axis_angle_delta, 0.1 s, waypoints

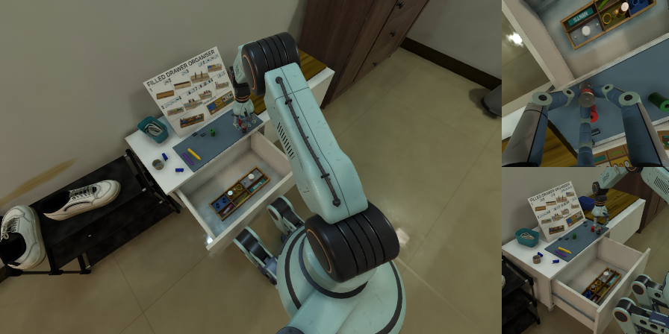R 541 -224 314, -10 6 -99, 84 53 -5, 22, tips 0 -17 146, 18 10 146, -16 9 146. Base. Camera 72 166 1048, 34 -32 -89, -68 -73 0

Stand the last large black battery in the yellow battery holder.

position: -3.9 5.0 0.6; rotation: -0.01 -0.02 1.00 6.7; gripper: 0.8; thumb: 0.0 0.7 -0.2; index: -1.0 -0.6 -0.5; middle: 0.8 -0.4 -0.4
base: 0.0 0.0 0.0
